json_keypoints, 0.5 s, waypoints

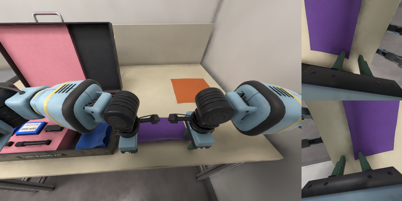R 385 -151 26, 1 1 -100, 100 5 1, 40. L 374 67 26, 0 0 -100, -100 -7 0, 40. Base. Head 0 45. Camera 218 0 421, 71 0 -71, 0 -100 0
{"right": {"points": [384.6, -151.9, 146.3, 355.3, -152.2, 26.2, 415.0, -148.9, 26.5]}, "left": {"points": [373.1, 66.5, 146.0, 343.8, 64.4, 25.9, 403.6, 68.8, 26.2]}, "base": [0.0, 0.0, 0.000], "head": [0.000, 0.787]}

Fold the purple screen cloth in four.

{"right": {"points": [373.7, -153.1, 143.9, 344.3, -153.4, 23.8, 403.9, -150.2, 24.1]}, "left": {"points": [362.0, 66.0, 143.7, 332.6, 63.6, 23.6, 392.5, 68.0, 23.9]}, "base": [0.1, 0.1, 0.000]}
